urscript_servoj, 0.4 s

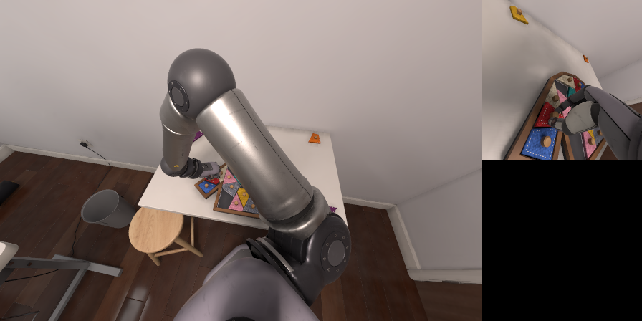R joints 131 -2 17 110 125 57 -18, 412 -159 43, 0 1 -100, -20 -98 -1, 4, tips 13 27 105, 13 49 106, 5 37 56, -9 35 50. Torso joints 720. Base. Head -40 55. Camera 106 -47 602, 43 -36 -82, -64 -77 0
servoj([2.2868, -0.0344, 0.2906, 1.9250, 2.1775, 0.9989, -0.3162])
rq_move(244)
set_thumb([0.013, 0.027, 0.105])
set_index([0.013, 0.049, 0.106])
set_middle([0.005, 0.037, 0.056])
set_ring([-0.009, 0.035, 0.050])
set_torso([0.720])
set_base([0.000, 0.000, 0.0000])
set_head([-0.6990, 0.9673])

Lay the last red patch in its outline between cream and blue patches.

servoj([2.2639, -0.0450, 0.2826, 1.9240, 2.1508, 0.9753, -0.3081])
rq_move(255)
set_thumb([0.014, 0.035, 0.103])
set_index([0.014, 0.041, 0.103])
set_base([0.000, 0.000, 0.0002])
set_head([-0.6968, 0.9668])
